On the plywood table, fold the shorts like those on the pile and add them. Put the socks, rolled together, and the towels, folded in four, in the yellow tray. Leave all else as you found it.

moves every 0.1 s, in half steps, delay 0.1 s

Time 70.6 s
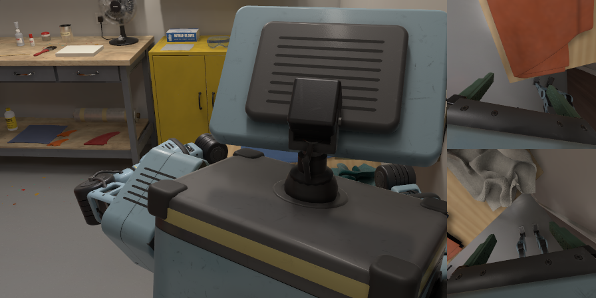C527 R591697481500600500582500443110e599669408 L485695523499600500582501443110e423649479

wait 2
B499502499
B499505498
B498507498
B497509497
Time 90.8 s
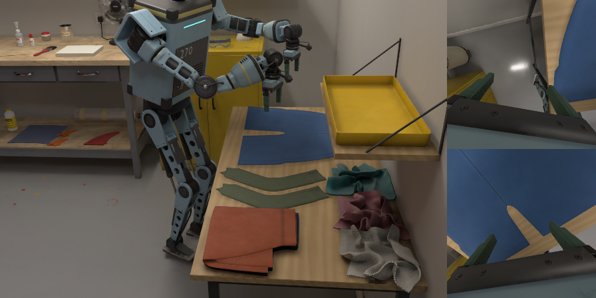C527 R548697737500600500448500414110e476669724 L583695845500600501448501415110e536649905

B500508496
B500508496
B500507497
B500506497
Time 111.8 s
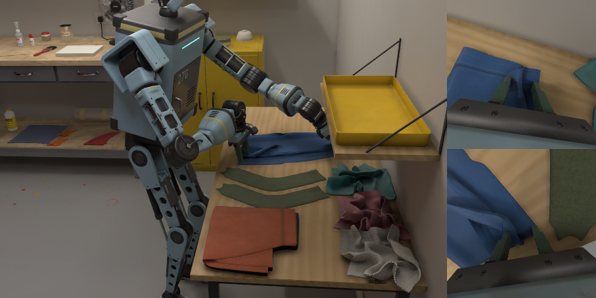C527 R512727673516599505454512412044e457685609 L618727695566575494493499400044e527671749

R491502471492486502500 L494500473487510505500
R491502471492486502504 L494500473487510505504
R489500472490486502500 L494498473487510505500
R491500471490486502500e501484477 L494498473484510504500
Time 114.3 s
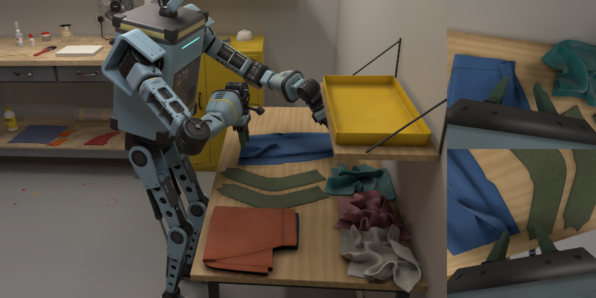C527 R514707664512599497477500403048e471666600 L610709685555583487477500403048e531666752

R507526556501492504496 L527520529500490502496
R506524554500492502500 L527520527500490502500
R505520550500490502497 L524516525500492500496
R505516540500490502500 L517514521500492500500
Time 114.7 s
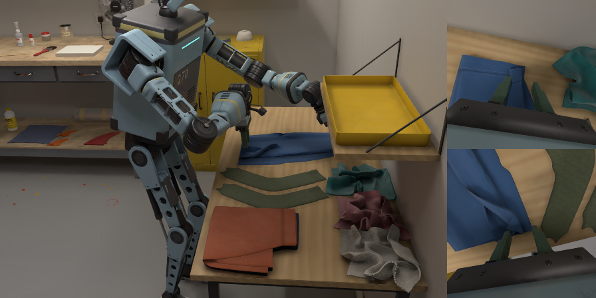C527 R515713675510599498484499401040e476670609 L615714691554584491484500401040e532665751

R502512528502492502500 L512512516500492502500
R501508514502494502500 L506506507500494502500
hold
R500500500500500500500
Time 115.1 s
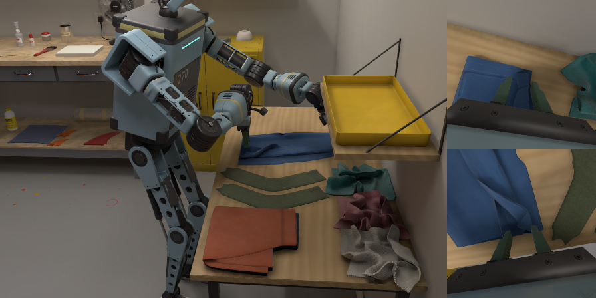C527 R516715680509600499489500401041e477671612 L618715694554584494489500401040e532664750

hold
R500502500500500500495 L500502500500498500495
R500512502 L508512500500488500500
R500524502500500500491 L516522500500478500495
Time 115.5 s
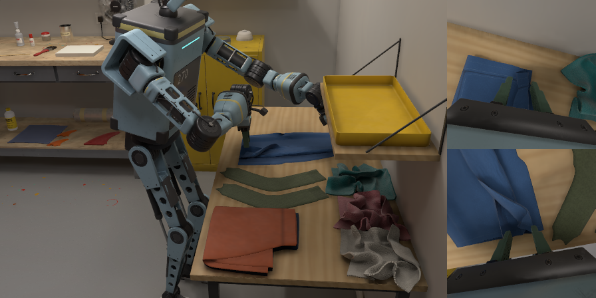C527 R516715681509600499489500401036e477671612 L618716694554584495491500400035e532663748

R502532502 L520528499500474500500
R502532500 L516528500502474500500
R500528500 L510524500502484500500
R500524500 L504520501
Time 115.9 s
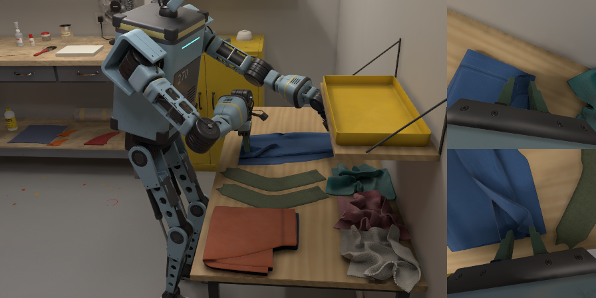C527 R516722681509600499489500401032e475673613 L622722694554584505509500400030e531655733

R500522500 L502516502
R500518502 L500510502e494474466
R500510500 L500504500e496486482
Re503496497 Le499496494
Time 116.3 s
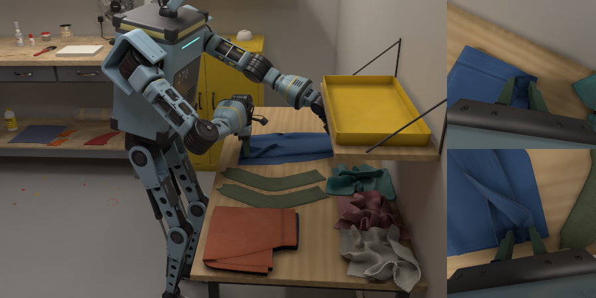C527 R516726681509600499489500401032e474674614 L622725694554584505510500400030e530650726

R500500500
hold
hold
hold
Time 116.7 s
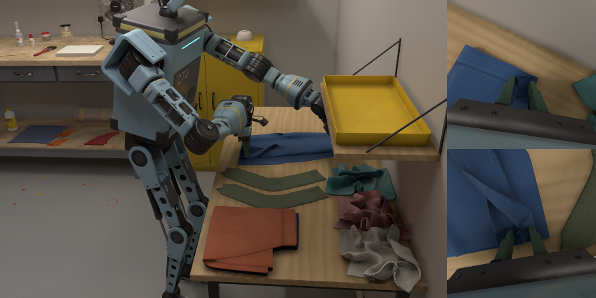C527 R516726681509600499489500401032e475674613 L622725694554584505509500400030e530650726

hold
R500502500500500500497 L502502500499502496500e501524524
R500504500500500500497 L502504500500504492500e502546547
R500506500 L501508504500504492500
R500506498 L500510502500504492500
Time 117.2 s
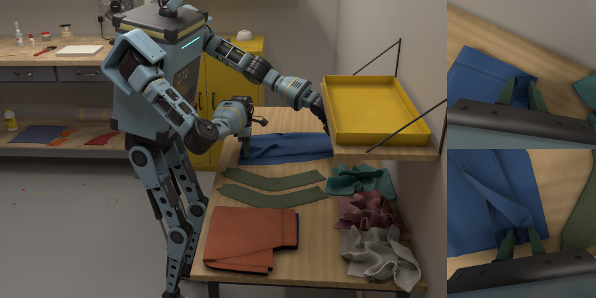C527 R516727681509600499489500401029e475674613 L622725694557582504508500400030e530657733

R500506498 L504508499500504492500
R500508498 L503508497500504492500
L502506500500504492500
R500504500 L502504502500504492500
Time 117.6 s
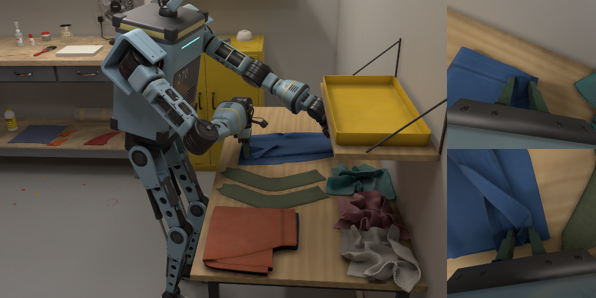C527 R516728681509600499489500401029e474674613 L623727694562578503505500400030e529660736

R500502500 L502504502501502496497
hold
L500500498
hold
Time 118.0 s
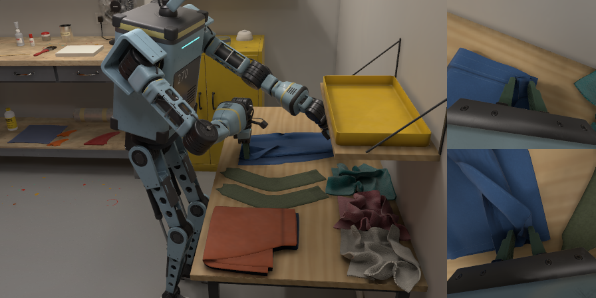C527 R516729680509600499489500401029e474674613 L623728694564577502503500400027e529661736

hold
hold
R500500500500500500496 L500500500500500500497
L500502502500500500508
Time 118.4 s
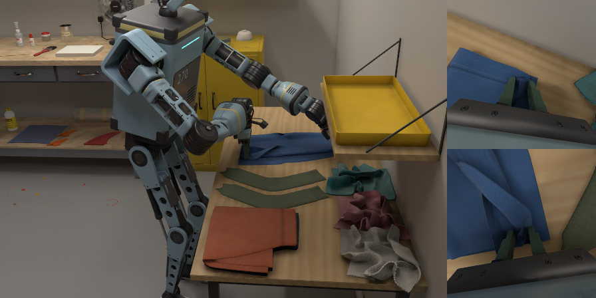C527 R516729680509600499489500401024e474674613 L623728694564577502503500400024e529661736

R500502500
hold
hold
R500500500500500500497 L500500500500500500496
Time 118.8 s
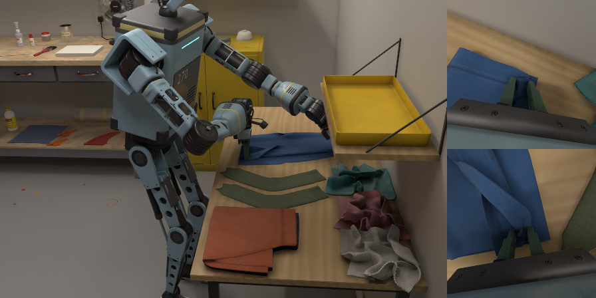C527 R516729680509600499489500401025e474674613 L623728694564577502503500400025e529661737

L500502502
R502502500500500500497
hold
hold
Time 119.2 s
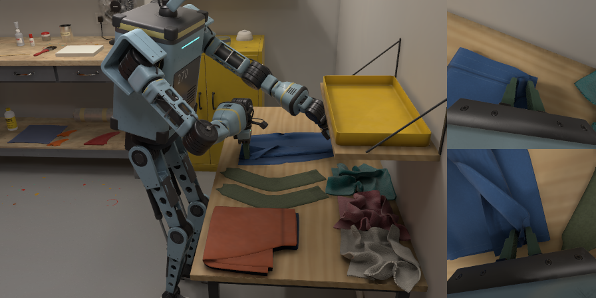C527 R516729680509600499489500401019e474674613 L623728694564576502503500400021e529662737

R500500502500500500497 L500502502500500500496
hold
R500500500
hold
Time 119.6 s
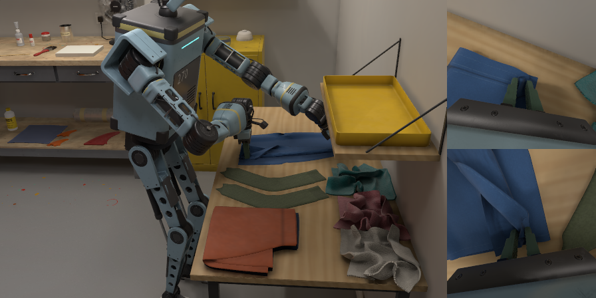C527 R516729681509600499489500401016e474674613 L623728695565576502503500400017e529662737

R500500500500500500497 L500500502500500500496
hold
L500502502500500500497
hold
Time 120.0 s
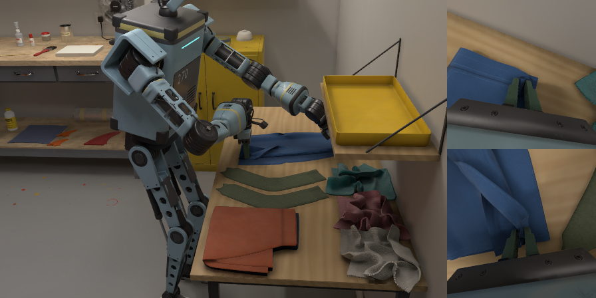C527 R516729681509600499489500401014e474674613 L623728695565576502503499400011e529662738

R500500500500500500493 L500502502502500500494
R500502500500500500493 L500502502502500500494
L500500502
hold
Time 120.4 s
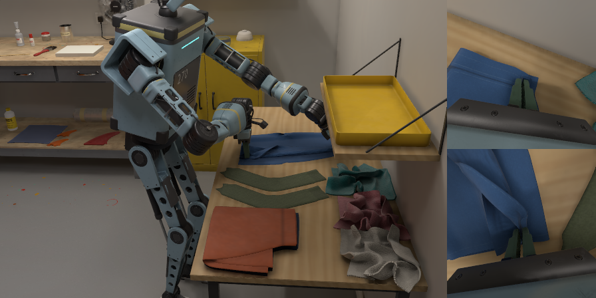C527 R516729681509600499489500401007e474674613 L623728695565576502503500400003e529662738

L500502502
hold
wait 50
R500488498499502496500 L500492500500502502500
R497474497498504492500 L500480500499504504500
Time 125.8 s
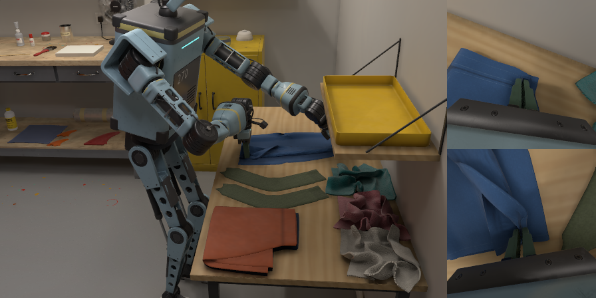C527 R516729680509600499489500401006e474674613 L623728695565576502503500400003e529663739

R493460497497504488500 L502468500499504506500
R491452498499502488500 L502462498
R491446498499502488500 L502458498501502504500
R489442498498504490500 L502460498499504506500
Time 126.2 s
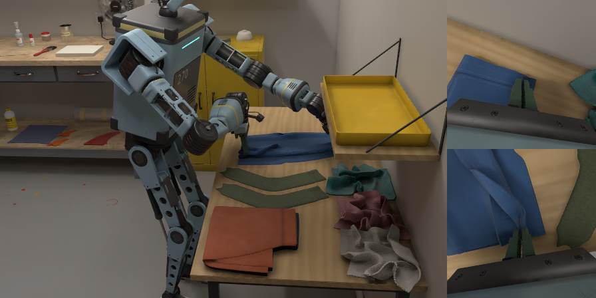C527 R515720680518598498486500401005e474673610 L623721695562578500500500400003e531662743

R492440500498504490500 L503458497499504506500
R492440502497504488500e518478496 L502460502501504504500
R494438510497504486500e534460498 L501462504501504504500
R497436521496502484500e550444505 L502464510499504506500
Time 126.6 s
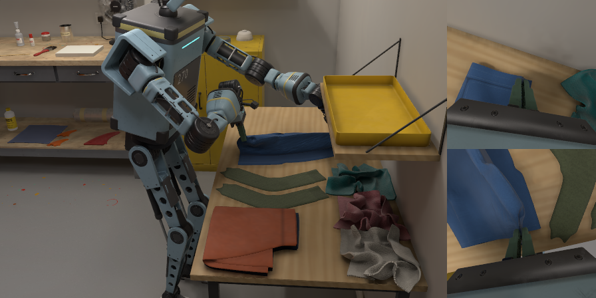C527 R513706680526596495483500401005e478667610 L623712695559581499497500400003e533660746

R500430535496502482500e564426520 L504464520500504508500
R503426549498502482500e572412537 L506464525502504508500
R503424559498502484500e574400555 L507462531502504508500
R502428563496502484500e567396567 L504468534500506508500
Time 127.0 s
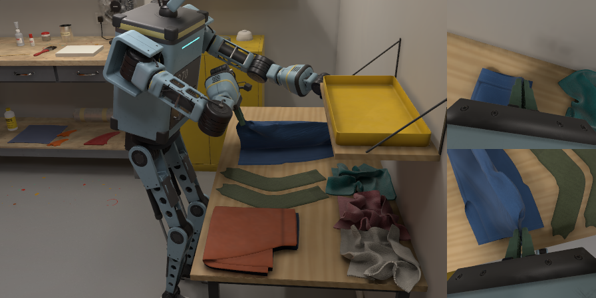C527 R513691688539592493482500402005e493649617 L624703699554584497494500400003e536657751

R502430563496500482500e556398573 L504470534499506506500
R503438559496500482500e541404573 L505472532499504506500
R505452548496502484500e527420564 L504482526502504508500
R504462536498502484500e516434552 L504484518501504506500
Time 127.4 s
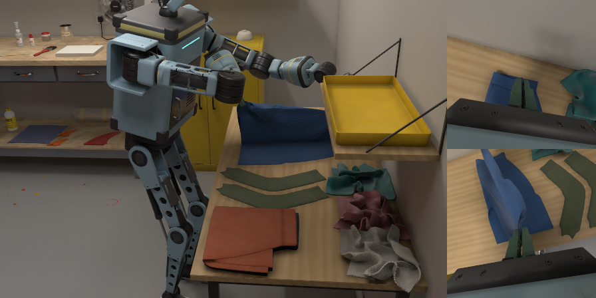C527 R514677701551586490481499402005e503629633 L625697706549587495491500400003e538655756

R502480518500500490500e507462529 L502494510
R499494506499500496500 L501500504
L500498500500500500500
hold
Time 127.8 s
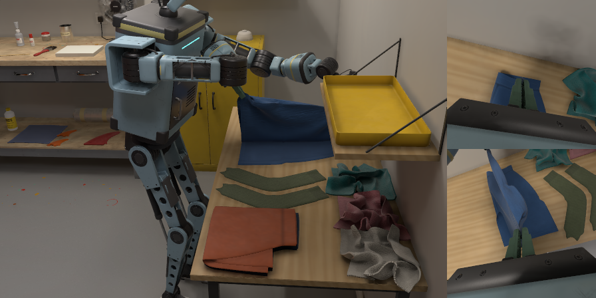C527 R515673705556582488480499402005e504624637 L625696708547588495489500401003e538655757

hold
hold
hold
hold
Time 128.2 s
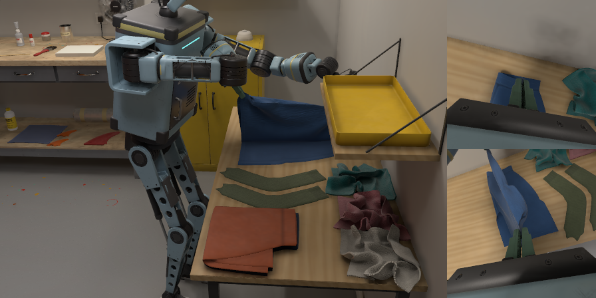C527 R515673705556582488480499402005e504624637 L625696708547588495489500401003e538655757

hold
hold
hold
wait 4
R502492516514494497500e498484490 L502496510
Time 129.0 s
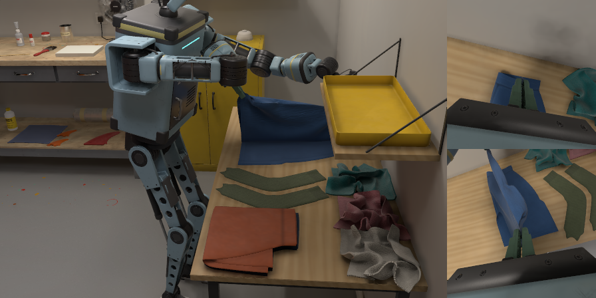C527 R515674705556582488480500402005e504624636 L625696708547588495489500401003e538655757

R506484534525488494500e498474482 L503492522
R507478550529486493500e497484486 L506486534
R507478560530486495500e499502494 L505486540
R509472566532486495500e500510498 L508478543
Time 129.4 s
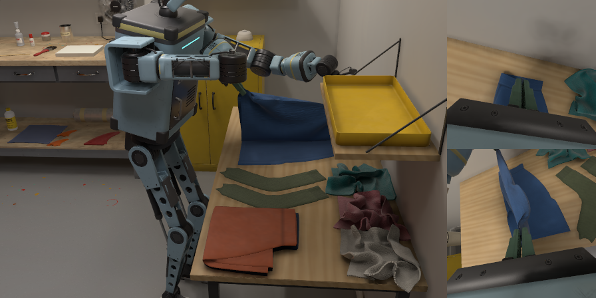C527 R516670713559580507488517402005e503621634 L626694713547588495489500401003e539654762

R509472566532486495500e500530500 L506484546
R508470564531486493500e500536500 L506482544
R507472560531484493500 L505482540
R507478548529484493500 L505488532
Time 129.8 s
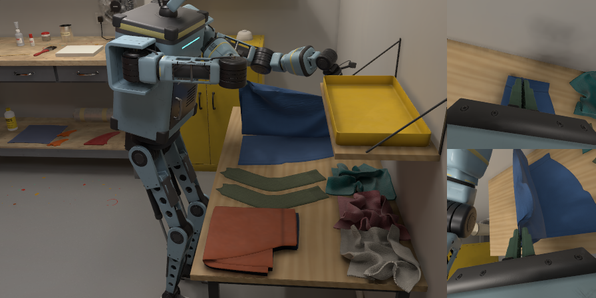C527 R518664727560573532500540408005e503627634 L627689723547588495489500401003e539654769

R504482534527486494500 L503490524
R500490518520492496500
R499496506 L501498504
hold
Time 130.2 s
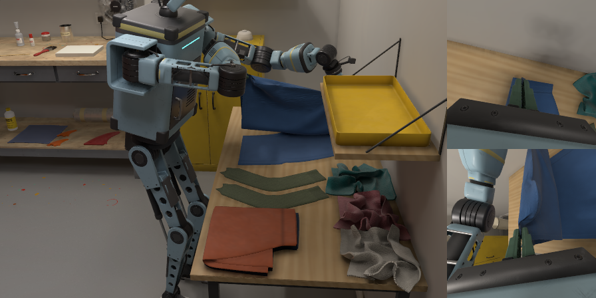C527 R518661733559565548508554416005e502631632 L627688727547588495489500401003e539654771

hold
hold
hold
hold
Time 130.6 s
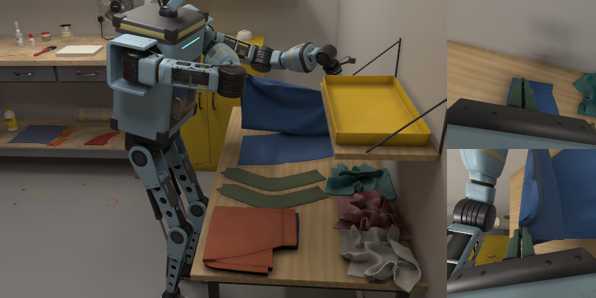C527 R519661733560565548508554416005e502631632 L627688727547588495489500401003e539654772

hold
hold
hold
hold
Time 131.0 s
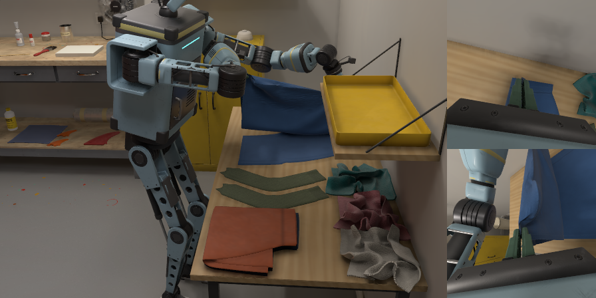C527 R519661733560565548508554416005e502631631 L627688727547588495489500401003e539654771

hold
hold
hold
hold
hold
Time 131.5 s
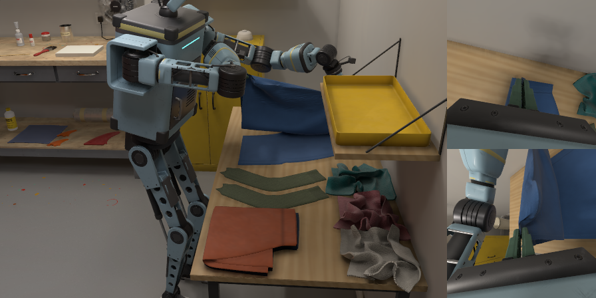C527 R519661733560565548508554416005e502631631 L627688727547588495489500401003e539654771

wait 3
R496504480488506503500 L499504488500500498500
R493508461477512505500e506468507 L497506476499500496500
R491514445473514506500e504466501 L494510464499500494500
R491518434473514506500e501474494 L495512458499500494500
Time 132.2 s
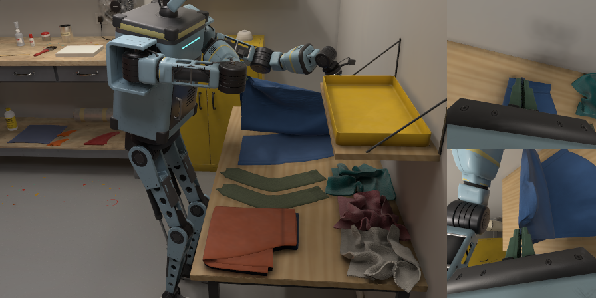C527 R518663726560572534501543409005e503627632 L627689722549587495489500401003e539655770

R489522427471514507495e497480486 L495516452501500494500
R489524423471514507500e496484484 L495518452500500492500
R489528425471516507500e496488484 L493520452498500492500
R489532427475516508500e496494484 L492526457499500494500
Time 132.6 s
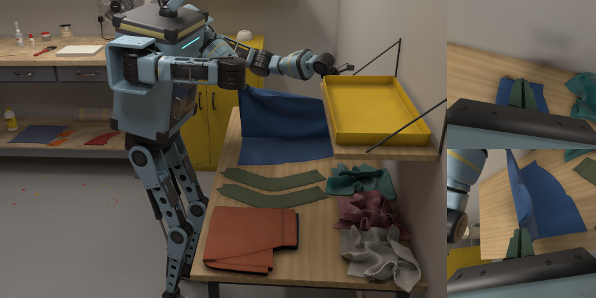C527 R515669710559580512489522403003e502624628 L625693712553584494489500401003e537658763

R490534430486516511500 L497522460503500493500
R491544434500518516500 L495532462505498493500
R491554434504518518500 L497532460504498491500
R491564434506516517500 L495538462506498490500
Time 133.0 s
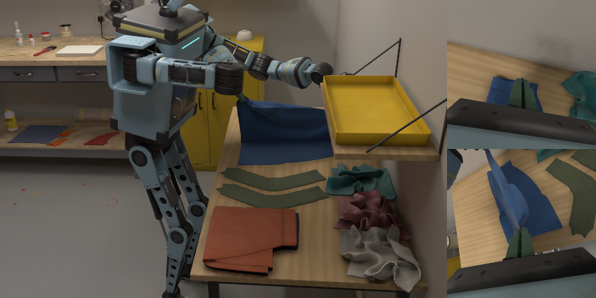C527 R514678695551586501475516405003e499628618 L625699703558582497490503401003e536659756

R492570436506518519500e465540434 L494542466506498490500
R493572440506518519500e464536441 L495542468504498491500
R492570448506518517500e464536451 L498540474504498491500
R492568457508518517500e466540459 L497540478506498490500
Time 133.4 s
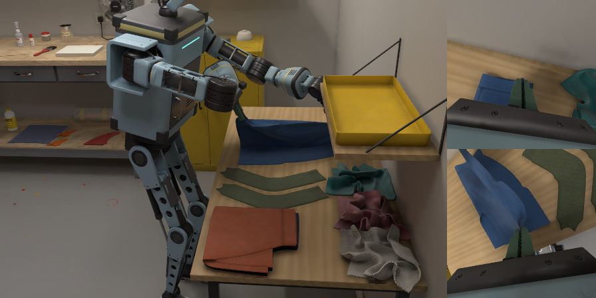C527 R512693682539592500461516410003e491637606 L624709697563578501492507401003e533661749

R494564466512516509500e460542458 L498534484504498491500
R496566472518516500500e452548453 L497538488505498493500
R495566477521514495500e447548455 L500534492505498493500
R493568479523514495500e443548458 L498538490505498493500
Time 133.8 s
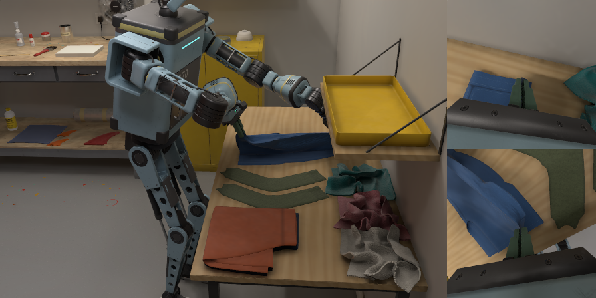C527 R511708676537593507450526417003e481647596 L623717694567574505494511401003e531663742

R496566480523514495500e440546462 L499534494505498493500
R498564484523516495500e440544469 L499534494505500493500
R497556488523514495500e443540474 L501532496505500493500
R498550490523514495500e446536478 L501526496505498493500
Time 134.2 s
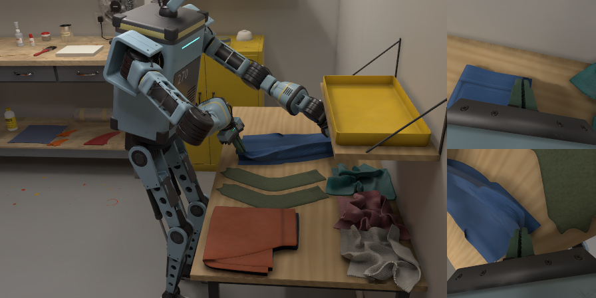C527 R511721672542589518443541429003e469656589 L623724692571570507496515401003e528662735

R496540493523514495500e451530482 L500520498505498493500
R499526496521514495500 L502512498503498493500
R498514500514510497500
L500502502502500498500
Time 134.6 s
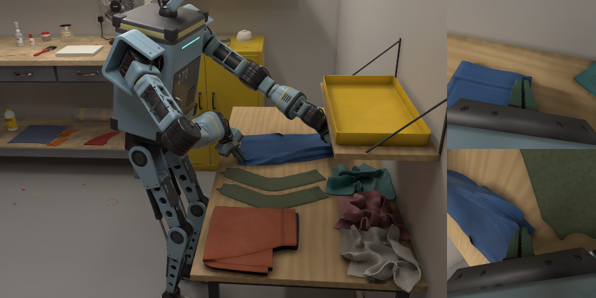C527 R510728671547584526438553441004e460661586 L623727691573567510498517401003e526660728

hold
hold
hold
hold
R501474506488492503500 L503488503499500504500
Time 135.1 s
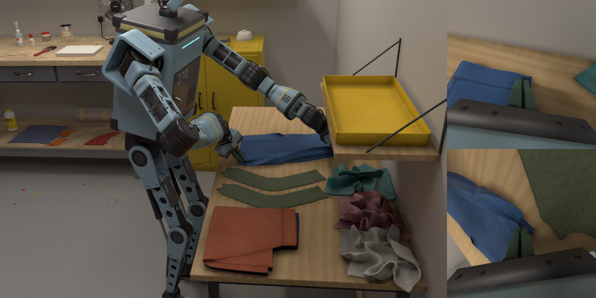C527 R510728671547584526438553442004e460661586 L623727691574567510498517402003e526660729

R503448512474486504500 L503474505496500509500
R505424521468482505500e578452529 L504460507494500510500
R504410528471482507500e585442538 L502452510494500510500
R503400532471482507500e587436548 L503446512494502512500
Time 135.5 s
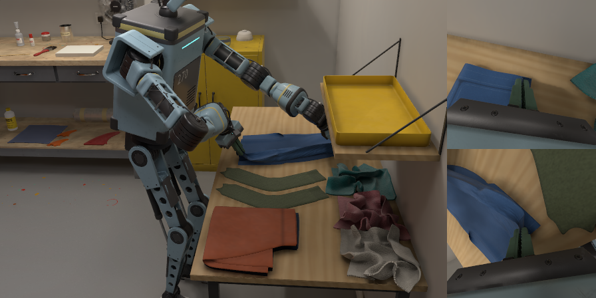C527 R511716674543589516444540428003e474652592 L623721692570571508497514401003e529662738

R504398536470484505500e586434561 L501444512494502512500
R505404538470484505500e580432570 L501446512494502510500
R505412540472482504500e569434570 L501448514494502510500
R507418548485482495500e551446560 L502452520496502509500
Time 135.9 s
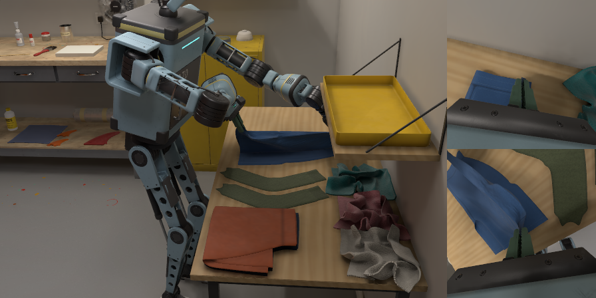C527 R512695682539592501453521414003e491638606 L623709695564577504495509401003e533661746

R509424555497484486500e536458549 L503456524496502509500
R511424565502482483500e530462551 L506452527496502509500
R509424574504482483500e529462557 L506454536496502509500
R510426580504482483500e528462561 L505456540495502507500
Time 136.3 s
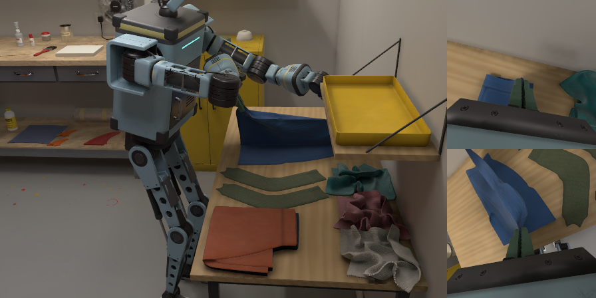C527 R514678694547588504467521408003e498629617 L624699700559581500492506400003e536658753

R510432580504482483500e524462560 L505460542495502507500
R509438574506482480500e519466555 L505464540498502509500
R507444566506482480500e513470546 L506466536498504509500
R506458554504482483500e508478533 L504474528495504507500
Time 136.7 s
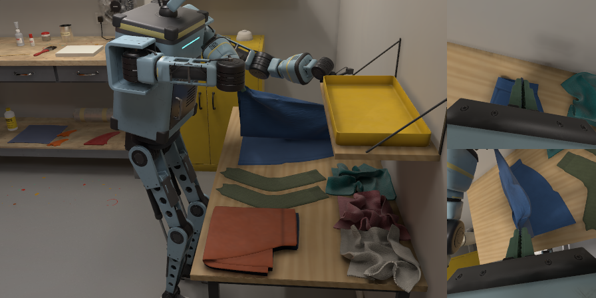C527 R516664711557581513483528406003e502622630 L625691709554584497491503400003e538656760

R505468542504484483500e504482520 L502480520495502507500
R503484522504490489500 L501494512
hold
R500500500500498500500
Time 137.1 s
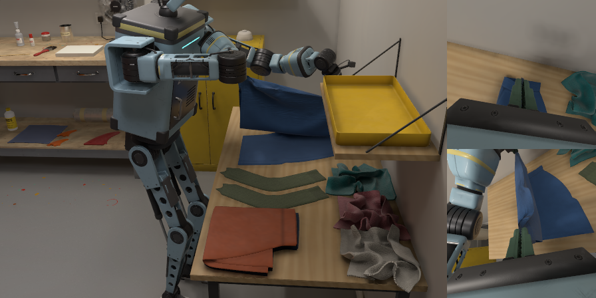C527 R517658718563575521494531405003e503620632 L625688713550586495489500401003e539655763

hold
hold
hold
hold
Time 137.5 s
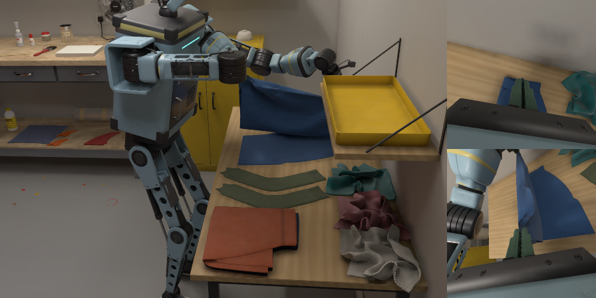C527 R517659718563575521495531405003e503620632 L625687713550586495489500401003e539655762

hold
B499503500
B498509500
R498498502 B497515500
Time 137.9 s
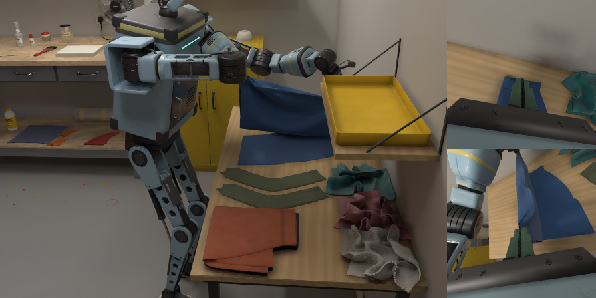C527 R517659719563575521495531405003e503620634 L625687713550586495489500401003e539655764

B495521500
B494526500
B493530501
B493533501
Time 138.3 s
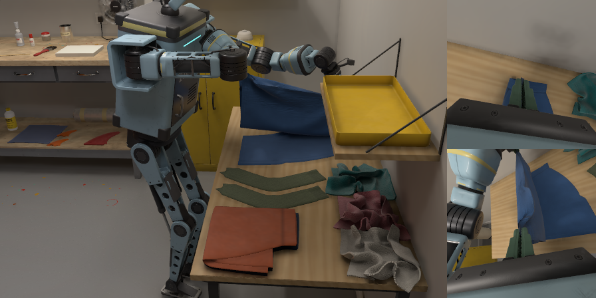C527 R518658729563575521495531405003e504619645 L626687723550586495489500401003e540655775

B492535500
B492536500
R498500500 B492535500
B493532500
